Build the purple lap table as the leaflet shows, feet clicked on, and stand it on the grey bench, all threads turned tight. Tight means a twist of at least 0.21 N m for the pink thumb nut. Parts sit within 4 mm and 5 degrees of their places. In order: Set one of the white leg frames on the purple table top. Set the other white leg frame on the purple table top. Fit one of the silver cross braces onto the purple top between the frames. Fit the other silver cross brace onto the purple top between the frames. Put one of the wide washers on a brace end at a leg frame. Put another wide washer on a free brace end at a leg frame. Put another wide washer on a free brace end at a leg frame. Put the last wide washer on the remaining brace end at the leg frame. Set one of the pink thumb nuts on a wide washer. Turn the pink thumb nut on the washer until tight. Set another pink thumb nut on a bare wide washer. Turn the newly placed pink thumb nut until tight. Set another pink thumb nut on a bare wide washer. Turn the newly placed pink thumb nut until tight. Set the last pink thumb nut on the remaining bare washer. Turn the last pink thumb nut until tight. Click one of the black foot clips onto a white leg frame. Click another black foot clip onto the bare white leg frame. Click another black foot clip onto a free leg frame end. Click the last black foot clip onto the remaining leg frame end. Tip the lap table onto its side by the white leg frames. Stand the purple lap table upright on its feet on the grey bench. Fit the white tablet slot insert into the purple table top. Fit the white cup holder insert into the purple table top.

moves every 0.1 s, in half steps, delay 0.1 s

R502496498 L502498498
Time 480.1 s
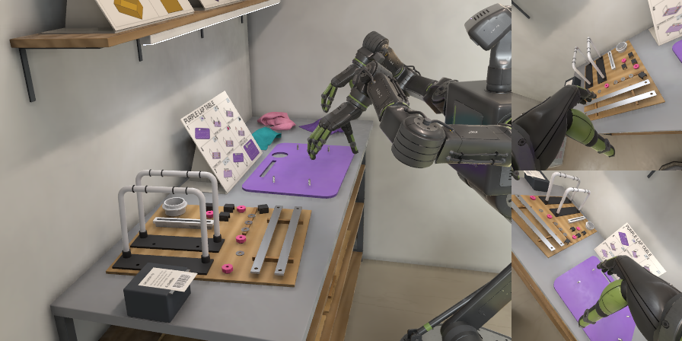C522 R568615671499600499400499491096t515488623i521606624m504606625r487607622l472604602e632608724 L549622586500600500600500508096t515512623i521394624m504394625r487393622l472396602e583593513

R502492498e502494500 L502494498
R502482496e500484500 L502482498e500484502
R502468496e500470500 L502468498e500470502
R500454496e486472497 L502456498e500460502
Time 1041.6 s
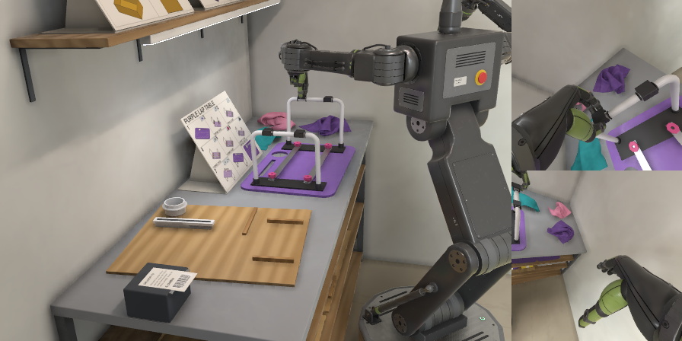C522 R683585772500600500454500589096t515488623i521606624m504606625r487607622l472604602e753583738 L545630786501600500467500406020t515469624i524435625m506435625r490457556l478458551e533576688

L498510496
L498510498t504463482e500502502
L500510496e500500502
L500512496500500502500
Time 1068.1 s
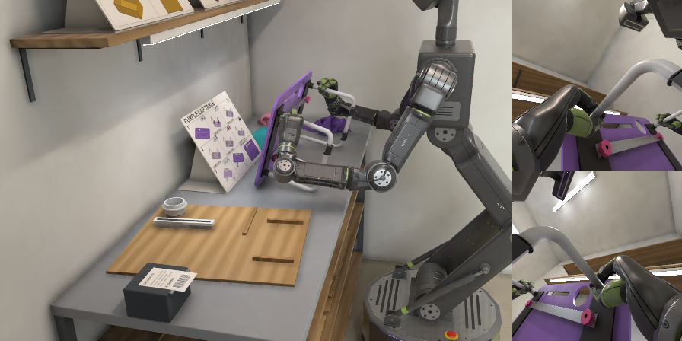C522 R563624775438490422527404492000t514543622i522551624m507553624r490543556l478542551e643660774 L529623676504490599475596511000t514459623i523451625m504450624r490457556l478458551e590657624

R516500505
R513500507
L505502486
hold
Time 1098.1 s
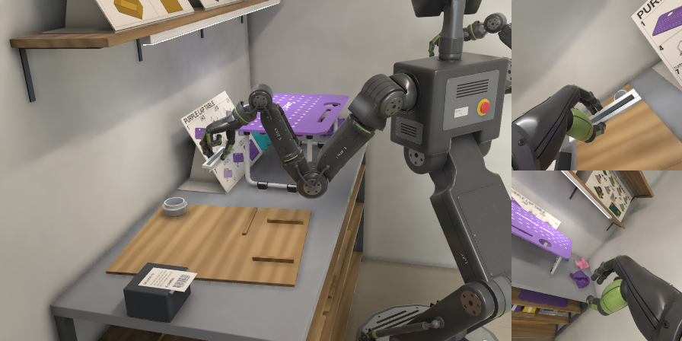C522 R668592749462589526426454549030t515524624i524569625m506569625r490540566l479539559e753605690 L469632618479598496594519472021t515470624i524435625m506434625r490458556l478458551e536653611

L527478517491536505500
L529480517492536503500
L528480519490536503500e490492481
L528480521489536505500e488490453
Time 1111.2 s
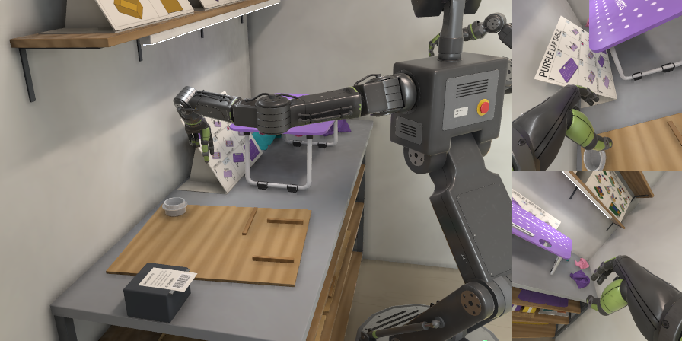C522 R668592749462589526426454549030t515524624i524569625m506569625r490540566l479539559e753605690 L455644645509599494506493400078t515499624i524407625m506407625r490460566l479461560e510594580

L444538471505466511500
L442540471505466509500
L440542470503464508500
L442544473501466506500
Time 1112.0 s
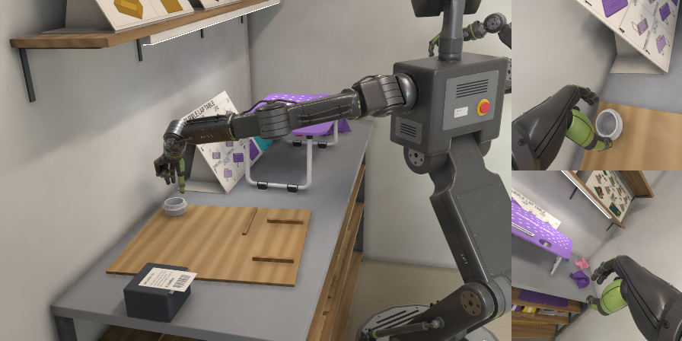C522 R668592749462589526426454549030t515524624i524569625m506569625r490540566l479539559e753605690 L431664634502600501553500415078t515499624i524407625m506407625r490460566l479461560e509600586

L496514498
L500506500
hold
L502498500
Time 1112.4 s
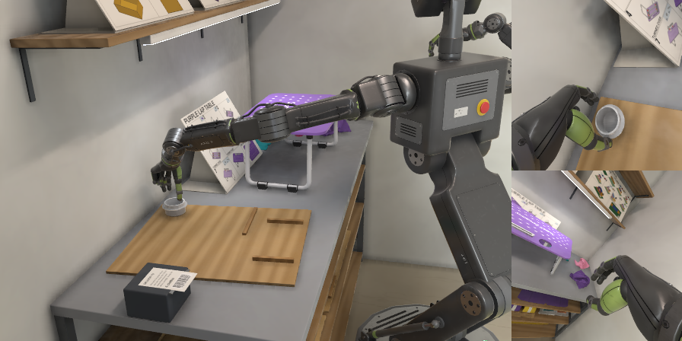C522 R668592749462589526426454549030t515524624i524569625m506569625r490540566l479539559e753605690 L429667633501600501554500416078t515499624i524407625m506407625r490460566l479461560e509601587

hold
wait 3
L504496502
hold
L502496502500498500500
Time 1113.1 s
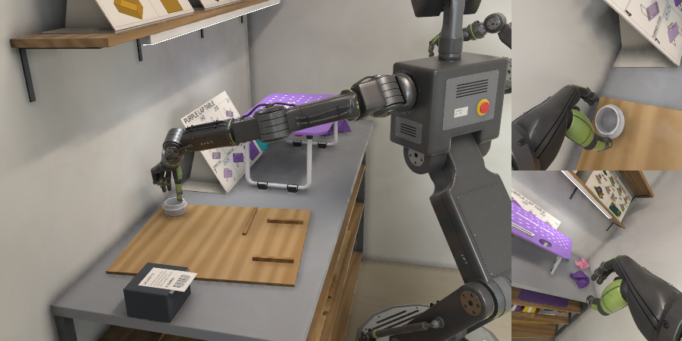C522 R668592749462589526426454549030t515524624i524569625m506569625r490540566l479539559e753605690 L430667634501600501554500416078t515499624i524407625m506407625r490460566l479461560e509601587

L502498500
hold
hold
L502506500
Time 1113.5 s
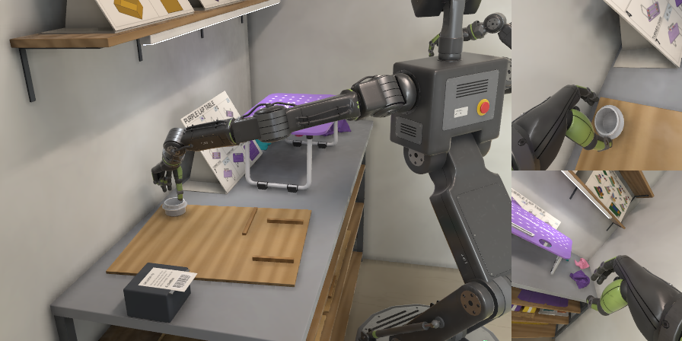C522 R668592749462589526426454549030t515524624i524569625m506569625r490540566l479539559e753605690 L430667634501600501555500417078t515499624i524407625m506407625r490460566l479461560e509601587

L502522502
L502528502
L502526500
L502516500
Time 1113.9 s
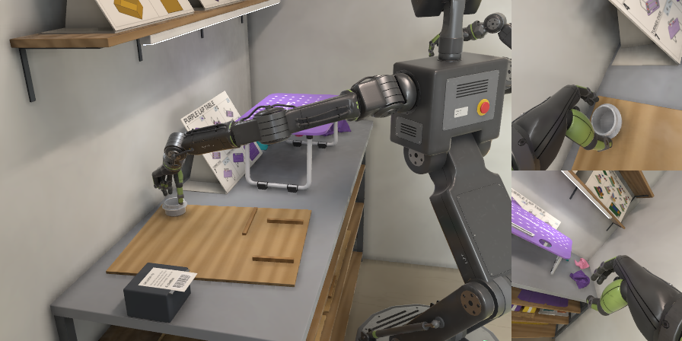C522 R668592749462589526426454549030t515524624i524569625m506569625r490540566l479539559e753605690 L430672634501600501555500417078t515499624i524407625m506407625r490460566l479461560e509604589

L502510500
hold
hold
Lt500497500i500503500m500503500
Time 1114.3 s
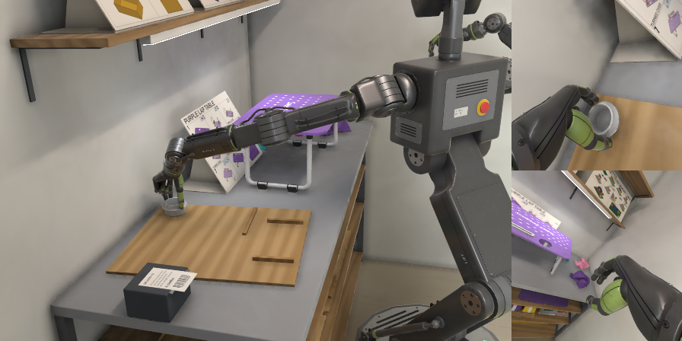C522 R668592749462589526426454549030t515524624i524569625m506569625r490540566l479539559e753605690 L430674634501600501555500417078t515499624i524407625m506407625r490460566l479461560e509605589

Lt500492500i500507500m500508500
Lt500494500i500503500m500503500
Lt500494500i500505500m500505500
Lt500495500i500505500m500505500
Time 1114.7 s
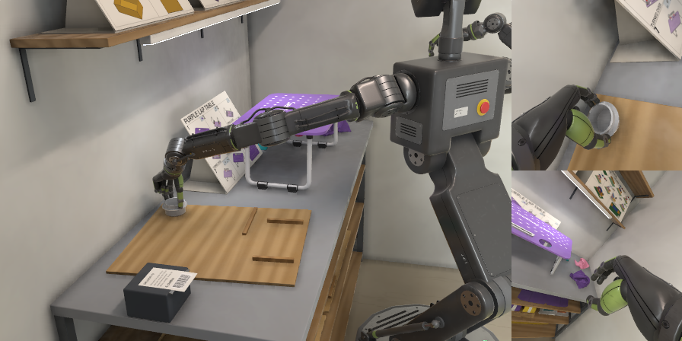C522 R668592749462589526426454549030t515524624i524569625m506569625r490540566l479539559e753605690 L430674634501600501555500417066t515493624i524412625m506412625r490460566l479461560e509605589

Lt500495500
Lt500499500i500501500m500501500
Lt500494500i500502500m500501500r500500499l500500499
Lt500488499i500505500m500504499r500500497l500500497
Lt501484499i500507500m500506499l501500497
Lt501486499m500507499r500500497
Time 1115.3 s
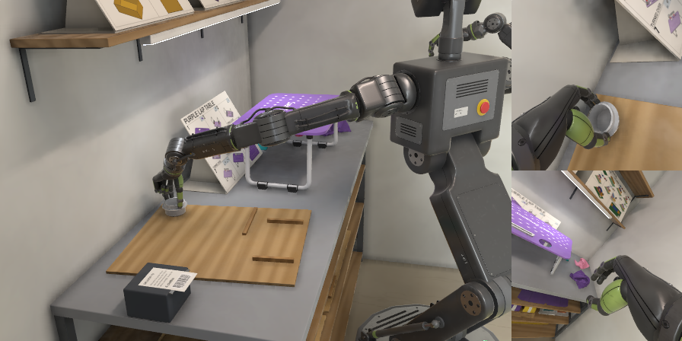C522 R668592749462589526426454549030t515524624i524569625m506569625r490540566l479539559e753605690 L430674634501600501555500417060t515490624i524415625m506415625r490460564l478461558e509605589

Lt501485499i499509500m500509499r500500497l501499498
Ll501500498
Lr500500497l500500498
Lr500500497l500500498
hold
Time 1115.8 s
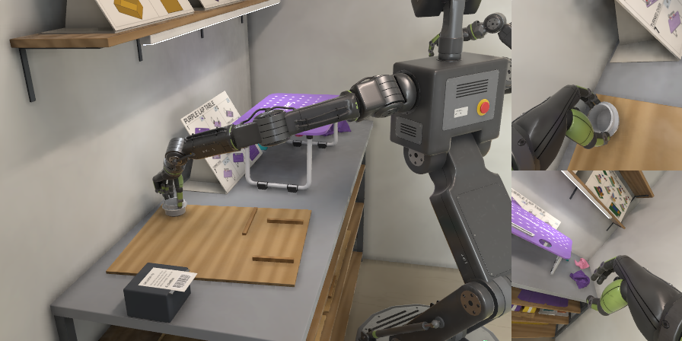C522 R668592749462589526426454549030t515524624i524569625m506569625r490540566l479539559e753605690 L430674634501600501555500417059t515490624i524416626m506416625r491460560l479460555e509605589

L502488500m500507499r500499498l500499498
L502472500
L508454505500502500500
L517442510500506500500r499499499l500499499
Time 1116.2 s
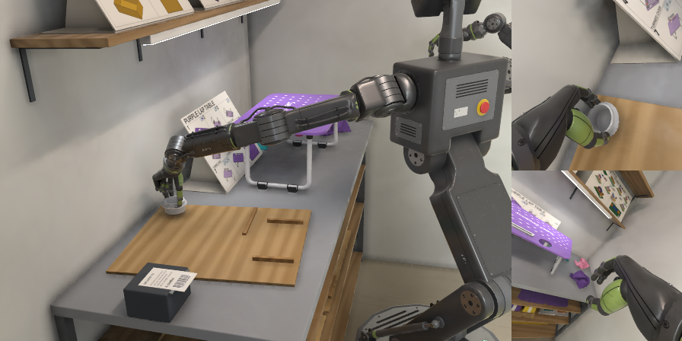C522 R668592749462589526426454549030t515524624i524569625m506569625r490540566l479539559e753605690 L430671634501600501555500416059t515490624i524416626m506416625r491459558l479459552e509602587

L534432521500512500500
L551424533500518500500
L563422540498522498500r500499499l500499499
L568426545496524496500
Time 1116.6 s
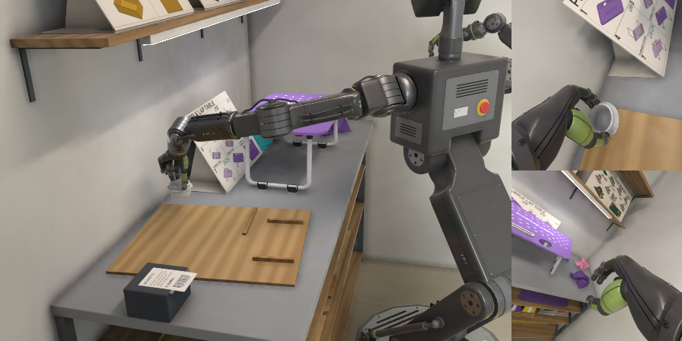C522 R668592749462589526426454549030t515524624i524569625m506569625r490540566l479539559e753605690 L438655639501600500546500411059t515490624i524416626m506416625r490458557l478459552e511594578

L570428547494526495500
L570430549495526493500
L570432551495526489500
L572434551493528489500
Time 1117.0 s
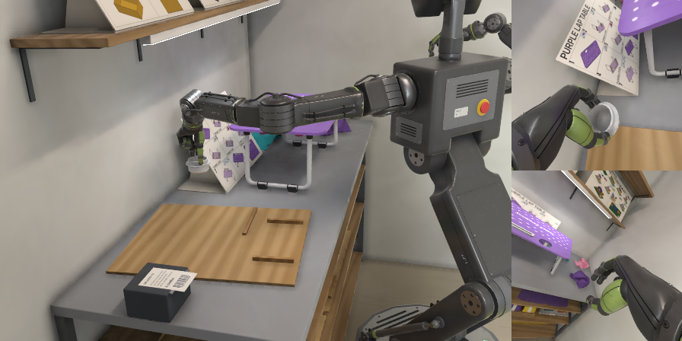C522 R668592749462589526426454549030t515524624i524569625m506569625r490540566l479539559e753605690 L454640649504600495527494404059t515490624i524416626m506416625r490458556l478458551e511592578

L573436553491528487500e487498533
L575440555493526487500e486496541
L575442557495526487500e486498547
Re500502502 L577448557495528486500e487498553
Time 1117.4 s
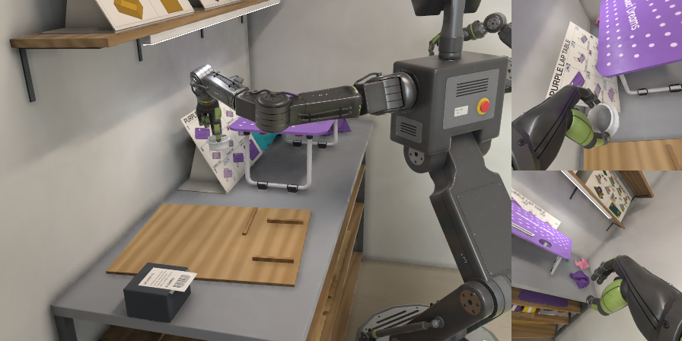C522 R668592749462589526426454549030t515524624i524569625m506569625r490540566l479539559e753605690 L470626661511599488506487401059t515490624i524416626m506416625r490458556l478458551e508592586

L579450560497528488500
L581454560499528490500
L583460562501528490500
L582468564503528492500
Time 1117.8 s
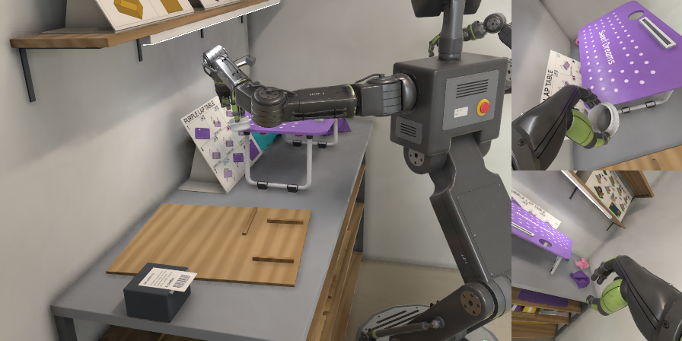C522 R668592749462589526426454549030t515524624i524569625m506569625r490540566l479539559e753605690 L488616674516597483483486402059t515490624i524416626m506416625r490458556l478458551e506591598

L582474566507528495500
L584478566508526497500
L584482566510526501500
L584486566512528503500e501494552
